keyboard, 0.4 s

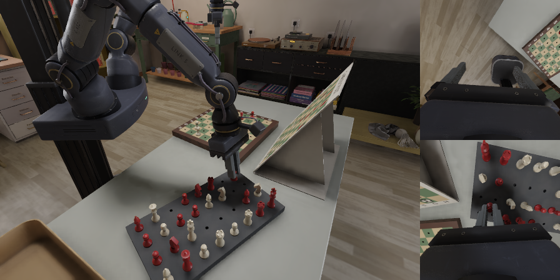R 55 398 453, 14 98 -11, -61 0 -79, 11. L 31 179 1184, 0 100 0, -2 0 -100, 110. Base. Camera 468, -1 55 84, 100 2 0

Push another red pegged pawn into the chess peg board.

R> d1 r9 w91 x11
